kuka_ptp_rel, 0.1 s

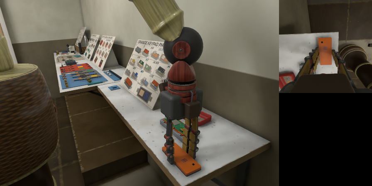R joints 55 40 31 75 0 33 47, 398 -523 783, 0 -1 -100, -98 21 0, 47. Torso joints 249. Base. Camera 90 -770 1112, 55 75 -36, 79 -61 -6

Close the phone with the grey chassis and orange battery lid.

PTP_REL {A1 0.00, A2 -0.41, A3 -0.07, A4 0.22, A5 0.00, A6 0.25, A7 0.00}
GRIP(37.3)
